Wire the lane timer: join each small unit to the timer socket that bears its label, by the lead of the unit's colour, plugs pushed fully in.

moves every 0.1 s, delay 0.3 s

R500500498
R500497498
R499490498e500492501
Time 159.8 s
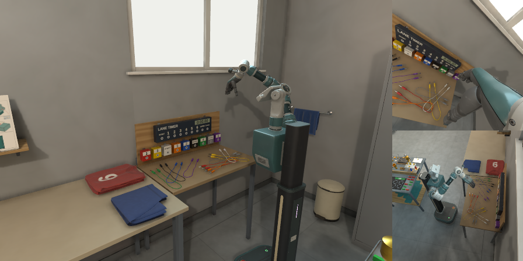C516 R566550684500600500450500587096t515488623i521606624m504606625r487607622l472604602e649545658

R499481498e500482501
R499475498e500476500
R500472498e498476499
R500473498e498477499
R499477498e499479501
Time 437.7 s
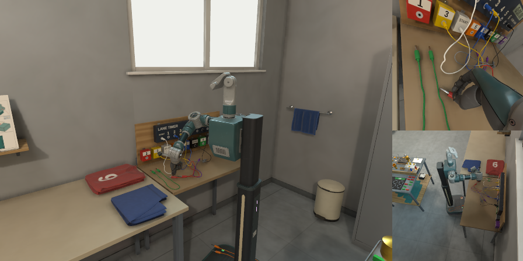C516 R460682622488599501511500599003t515538623i524556625m506557625r490541561l478540555e500594656

R502501500t500492500i500508500m500508500l500500502
R504502501i500508500m500508500r500500502
R505504501l501500501
R504507500
R503510499
R501511499
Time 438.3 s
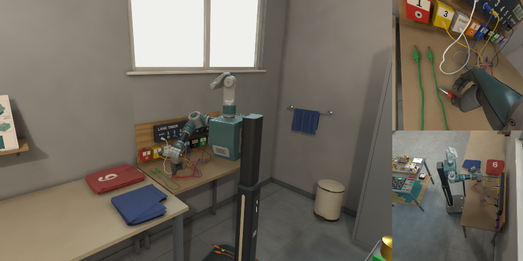C516 R461683623488599501511500599022t515528624i524565626m506566625r490540566l478540559e501594656

R500509499l500499500
R500507499
hold
hold
hold
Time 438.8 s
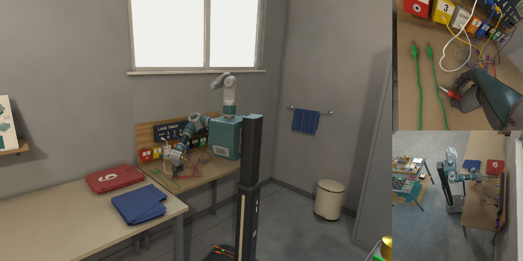C516 R462687623488599501511500599025t515527624i524567626m506567625r490540566l479539559e501597656

R501502497501500500500t500505500i500494500m500497501
R501501497502501500500
R502502497502502500500t500505500i500493500m500496501e499508497
R501502497501502500500t500505500i500493499m500496500e501512499
Rt500504500i500493499m500496500e503512502
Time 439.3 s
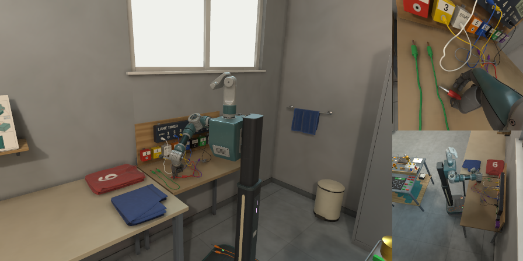C516 R462687623488599503511499599021t515529624i524564626m506566625r490540566l479539559e500598655

R501503499500501500500t500499500i499499499m500495500
hold
Rt500505499i499496499m500499500
Rt501513496i499492498m500498498r500500498l500501499
Rt502521493i498489497m499495497r500500497l501500497
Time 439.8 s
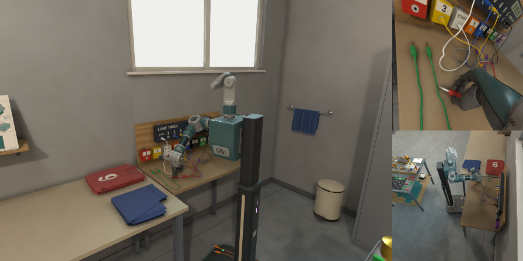C516 R462687623488599505514497599012t515532625i524559626m507560625r490540566l479539559e501601655

Rt502522492i498489496m499493496
R501502499m499493497r500500497l501501497
R501501499t502520493r500500497l501500497
R500498499
R500493499r500500497l500500498
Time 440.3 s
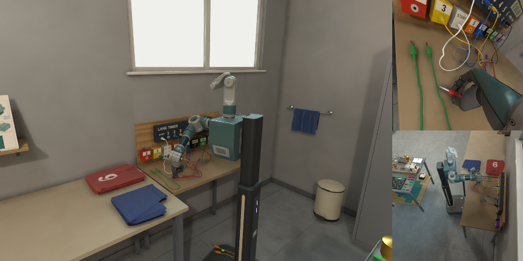C516 R462688623488599504514497599010t515534624i524558626m506560624r490540563l479539557e501601655

R500484499
R500476499t502519493m500492497r499500497l500501498e503490506
R501472499498503501500e505488509
R501469500495507503500
R499461499493511505500r500501499l500501499
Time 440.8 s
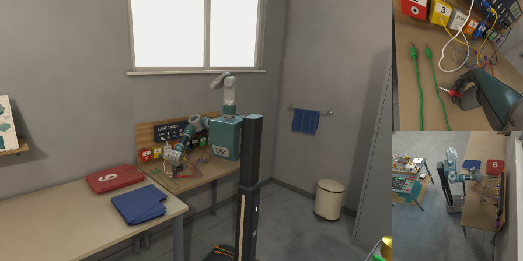C516 R462683623488599504514497599009t515534624i524558626m506560624r491540559l479540553e501598656

R496452499493513506500
R490450501493513506500
R483453504493513506500r500501499l500501499e508471508
R472464512492513507500e505472503
R464477519493513507500
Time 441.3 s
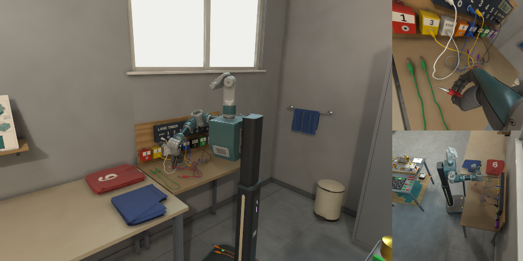C516 R460663622481598497529509595009t514534624i524558626m507560625r490541557l479541552e506588663

R460492526493513507500r500502499
R459503529494513508500
R461511531495514509500
R463517531495514509500e497524499
R466523530495513508500
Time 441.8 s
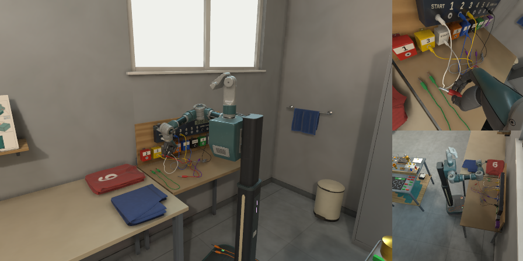C516 R441651633466593490550527582009t514535624i524558626m507560625r490543556l478542551e508583665

R468528529496513508500
R470533527497514509500
R474536525497514509500
R482534518497512508500
R489528512498509507500
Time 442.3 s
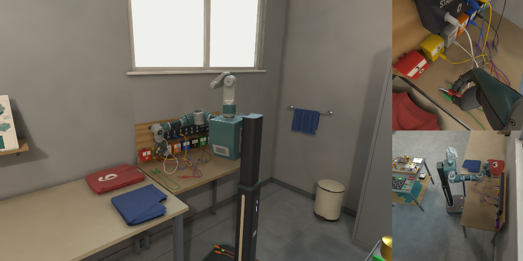C516 R424660648452587492563541567009t514535624i524558626m507560625r490543556l478542551e505594662

R496516504500505504500
R500506500t504519493m499491496
hold
hold
R500500499500500501500
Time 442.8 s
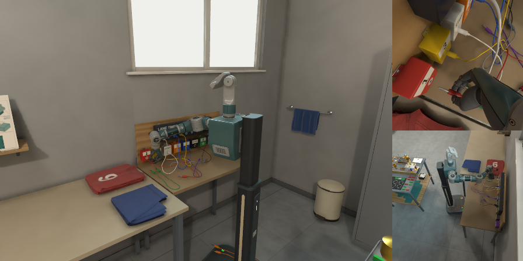C516 R416673656442582497568550554009t514535624i524558626m507560625r490543556l478542551e504602659

hold
R501499499500500500500
hold
R500499500
R497498504496501498500
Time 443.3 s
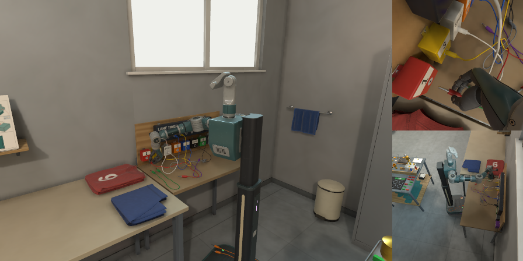C516 R416674656442581497567550554009t515534624i524558626m506560625r490543556l478542551e504602659

R493497508493501495500
R492496510491501493500
R493496508491501494500
R496497506
R498498504
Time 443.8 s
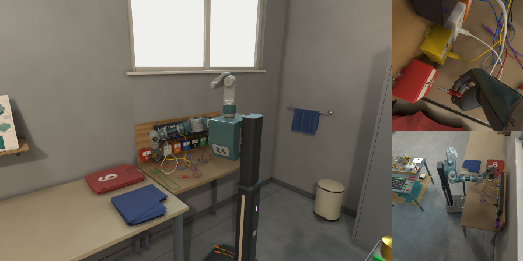C516 R414673658446584492570550550009t515534624i524558626m506560625r490543556l478542551e501603655

R498499503500500500500
R498499503
hold
hold
hold
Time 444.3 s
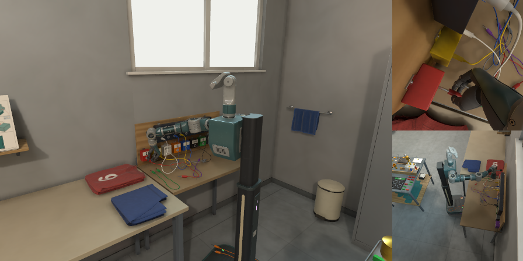C516 R412672661449585487573551546009t515534624i525558626m506560625r490543556l478542551e499603651

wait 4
R501497500
R501496502501500500500
R500496503501501501500
R499498503502501501500
R498498503
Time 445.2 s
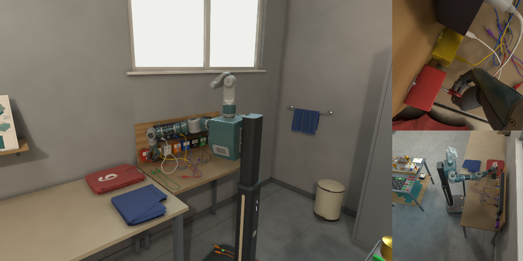C516 R412671662449585487573550547009t515534624i525558626m506560625r490543556l478542551e499603651

R498498502501501501500
R498498503
R498499503
hold
hold
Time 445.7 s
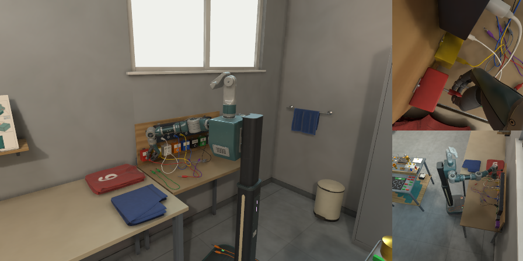C516 R411671663448585489573551546009t514535624i524558626m506560624r490543556l478542551e498603650

R501499501
R502499500
R501498501501500500500
R500498502
hold
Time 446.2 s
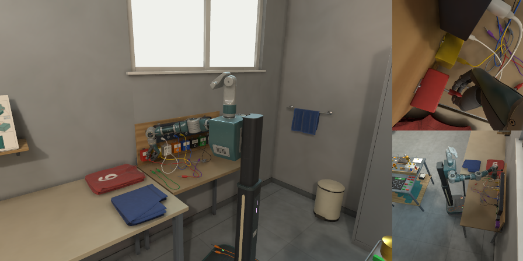C516 R411671664448585489573551546009t514534624i524558626m506560624r490543556l478542551e498603650

R500500502
R500501502
hold
R500501500
R500502501
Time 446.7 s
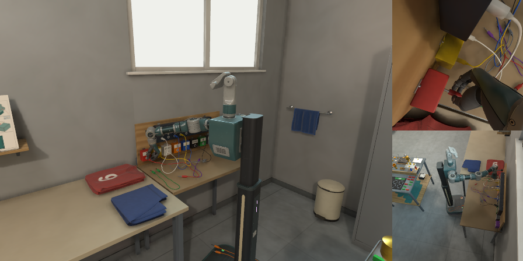C516 R411671664448585489573550547009t514534624i524557626m506560624r490543556l478542551e498603649

R499501501
R499499502
hold
hold
hold
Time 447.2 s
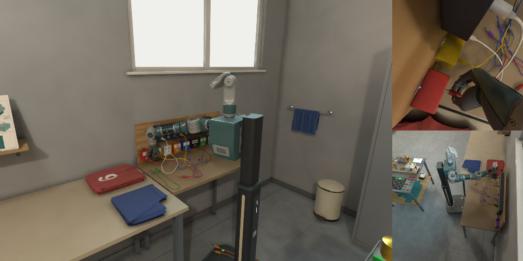C516 R410671664448585490573550547009t514534624i524557625m506560624r490543556l478542551e497603648

R500499499t503510497i499494498m500496498
R501499498500500500500t501500500i500499500m500499500
R501500497501501500500t500499500i500501500m500501500
R502501496502503500500t500499500i500502500m500502500
R504501492504507502500t500499500i500502500m500502500
R507501489506511503500t500498500i500503500m500503500e505504508
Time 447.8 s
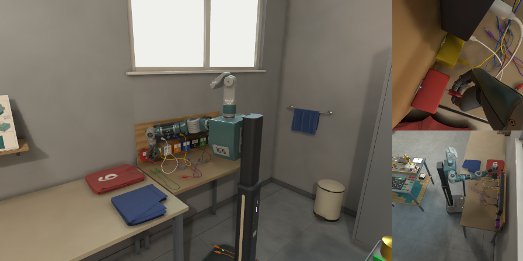C516 R411671664448585490573550546012t514532624i525558626m506561625r490543556l478542551e497603649

R509500487509514504500t500497500e506507507
R509500486510516505500t500498500i500503500m500501500r500500501l500500501e503510502
R507500488509516505500i499503500r500498504l500498504e501511497
R506500491507513504500t501500500r500499503l500499503
R504500494504508502500r500498506l501498505
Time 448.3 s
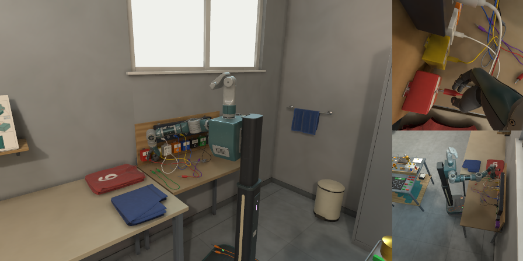C516 R413671660443582511579550537018t514530624i525562626m506564625r490543556l478542551e500605652

Rl500500503
Rr500500504l500500503
Rr500500502l500500502
Rt500502501i500496500m500499501r500500503l501499503
R500500499t500505501i500494500m500496501
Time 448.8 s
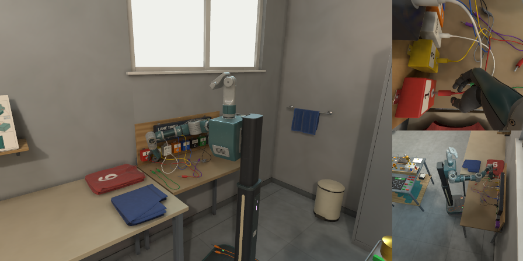C516 R415671658443578523581550530019t515530624i524564626m506564625r490541563l478540557e500607651

Rt500505500i500494500
R501500499t500507500i500493500m500495500
R501500499501500500500t500507499i500494499m500494499
Ri500493500m500494500
Rt500501500m500495500
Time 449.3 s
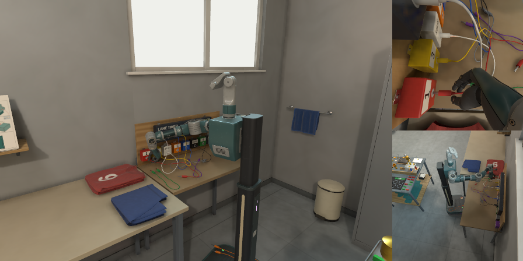C516 R414672658443579523581550530009t515535625i524558626m506560626r490541566l479539559e499607651

R500499500i500499499m500495500
Rm500494500
R498499502m500494499
R497499503t501504499i499498499m500496499
R496499504500500500500t502515495i498493498m500495496r500500499l500500499
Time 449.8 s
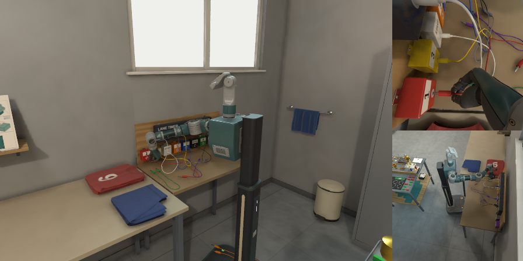C516 R414672659443578524581550530002t514536625i524554626m506552626r490541566l479539559e499607651

R495499505t504526489i497487495m499490493r500500497l500500497
R494499506t506536482i496482492m498486490
R493499508t506534483r500500497
R493499508r499500497l501501498
R494499508m498487493l501501498
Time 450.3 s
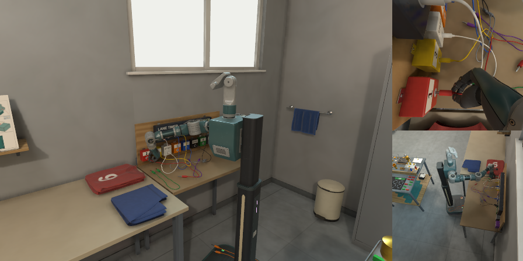C516 R413672660443579523581550530000t513540624i523554626m507549624r491541563l479539557e498607648

R495499508r500500497l501501498
Rl500500498
Rr500501497l500500498
Rl500500498
R500497505r500501498l500501498
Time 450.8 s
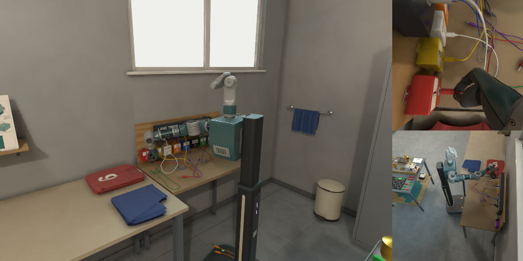C516 R411672661443579523581550530000t514543623i518555626m506549624r490541560l479540554e496607645

R498497507r500501498
R496497509
R496497509r499501499l500501499
hold
R499497507
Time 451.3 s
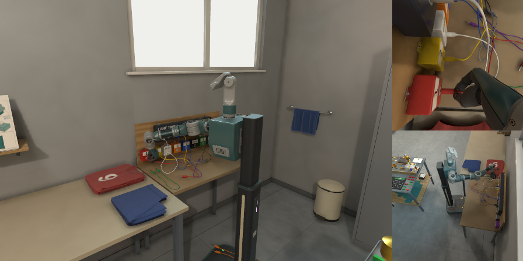C516 R410672662443579523581550530000t514544623i517555626m506549624r490542557l478541552e496607644

hold
R499497506t505528485
R500498502t504518491i503486494m499494496r500500502l500499501
R501499499t502498499i505501499m500508500r500498506l501499502
R501499499t501483501i504512500m500516501l501498507
R501498500t500480502i503515500m501517502r500498507l501499505
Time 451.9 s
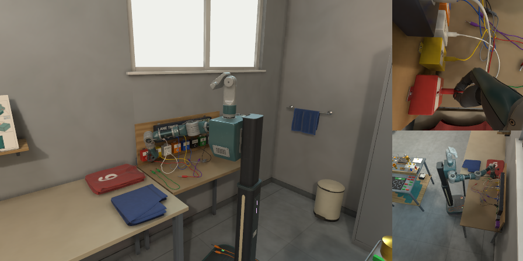C516 R410672662443579523581550530000t514544623i518555626m506549624r490542557l478542551e496607644

R502497500t500481502i503514500m500513502l500499503
R504496498t500493501i501505500l500500502
R506493497t500499500m500502500r500500502
R508490496i499498500
R510488495l500500501
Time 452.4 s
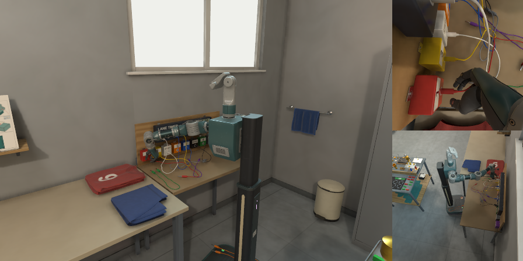C516 R410671662443579524581550530031t515524624i524571625m506568626r490540565l478540557e496606646

R512486495500499500500i500499500
R514484492499495497500
R516483487499491495500
R522482482499487494500l501499501
R528479478500484493500
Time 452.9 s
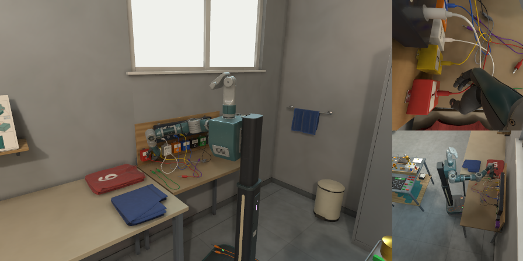C516 R415665659443579522581549532029t515525624i524569626m506568626r490540566l478540559e500603654

R533478478500483492500
R535479478500482492500
R537482479501483492500
R538484479501483492500
R539488479502483492500e512479514
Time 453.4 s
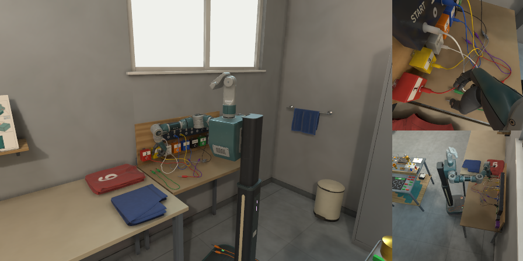C516 R430655649449586507574540554029t515525624i524568626m506568626r490540566l479539560e508596665

R539490481502483492500
R541494482502483491500e510470508
R542499482502483491500e509466505
R541503482503483492500e507474503
R541508483504483492500e506491504
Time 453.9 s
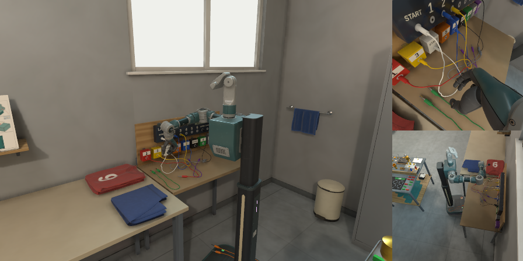C516 R451650639461592496559528576029t515525624i524568626m506568626r490540566l479539560e515586672

R539514485504483492500e503500502
R537520485504484492500
R534526485505484492500
R530529486506484492500
R526534487506483493500
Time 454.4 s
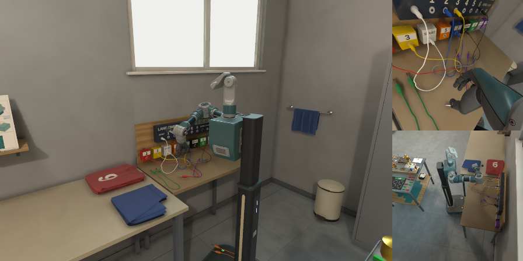C516 R473656631476597493537516592029t515525624i524568626m506568626r490540566l479539560e517580674

R522536488506484494500
R517532490505486494500
R512525493505489495500
R506514496503494498500e497515497
hold
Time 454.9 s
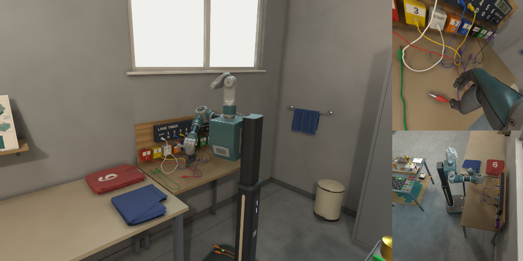C516 R486673626489599498510503599029t515525624i524568626m506568626r490540566l479539560e511589669

R500499499500500500500
hold
R500500498
hold
hold
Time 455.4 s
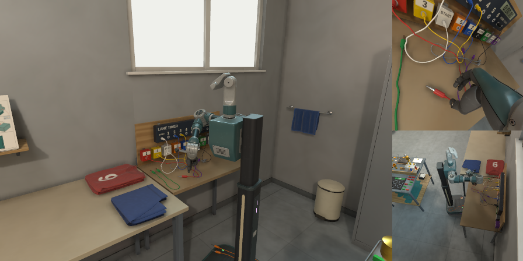C516 R488676625491600500505500600029t515525624i524568626m506568626r490540566l479539560e510592668

hold
R493505499
R486511499
R483517499
R485518499500501500500
R490518499
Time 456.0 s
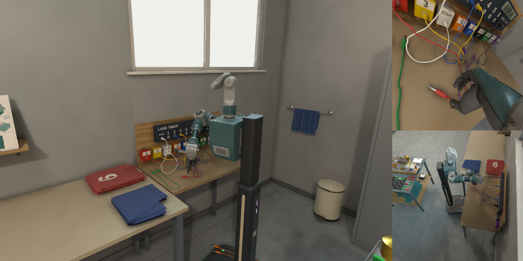C516 R485679625491600500505500600029t515525624i524568626m506568626r490540566l479539560e509594667

R495516499
R498512498
R500508498
hold
hold
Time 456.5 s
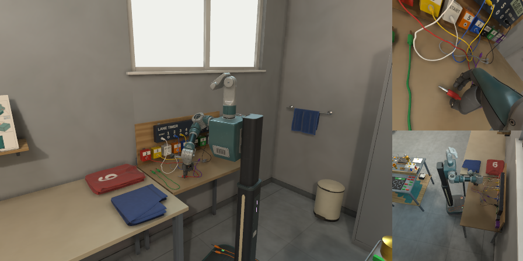C516 R480687625492600500506500600029t515525624i524568626m506568626r490540566l479539560e507599664

hold
R501501499501500500500t500505500i500494500m500496501
R502501500
R502501500501500500500t500505500i500494500m500496501
Rt500504500i500494500m500495500
Rt500504500i500494500m500495500
